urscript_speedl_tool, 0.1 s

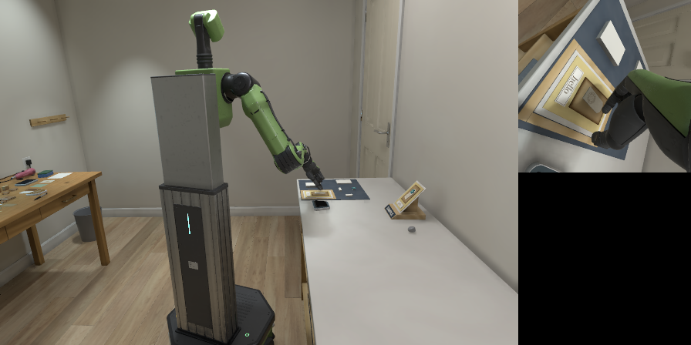R 277 515 1512, 45 80 -39, 33 26 91, 20, tips 15 22 125, 15 72 125, 6 43 74, -10 41 66. Base. Camera 561, -1 27 96, 100 4 0

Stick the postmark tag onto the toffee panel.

speedl(in_tool([0.004, -0.004, -0.007, 0.00, 0.00, 0.00]), a=5)
rq_move(201)
set_thumb([0.000, 0.000, 0.000])
set_index([0.000, 0.000, 0.000])
set_middle([0.000, 0.000, 0.000])
set_ring([0.000, 0.000, 0.000])
set_base([0.000, 0.000, 0.00])
